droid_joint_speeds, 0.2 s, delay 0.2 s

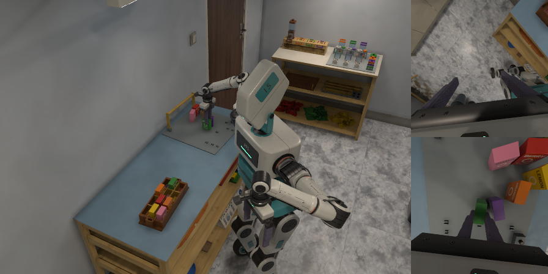R joints 69 129 -104 82 -71 63 6, 25 -723 85, 0 0 -100, -86 -50 0, 29. L joints 156 75 -123 108 -64 115 -145, 330 399 376, 0 0 -100, 0 -100 0, 128. Torso joints 392. Base. Camera 830 1096 1481, -31 -73 -61, -91 41 -2

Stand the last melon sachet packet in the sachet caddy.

[-0.34, 0.17, 0.70, 0.30, 0.08, 0.42, 0.05, 0.79, 0.00, -0.01, 0.00, -0.01, 0.00, 0.00, 0.00, 0.00, -0.002, 0.000, 0.000, 0.00]
